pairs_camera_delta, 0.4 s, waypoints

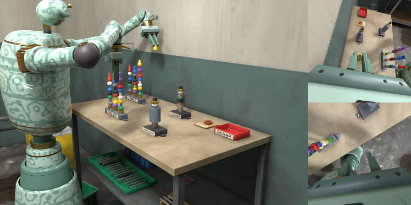R -175 -110 1410, -1 97 25, 28 24 -93, 44. L 6 -343 1820, 35 87 -36, -85 13 -51, 14. Base. Camera 1347, -1 -97 -25

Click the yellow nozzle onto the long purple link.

R: position x=+8 y=+8 z=-13 rotation rx=-0.2 ry=+0.0 rz=-0.1 | L: position x=+3 y=+4 z=-100 rotation rx=-0.2 ry=+0.0 rz=-0.2 grip=-14 | base forward=+0 left=+0 turn_left=+0.0
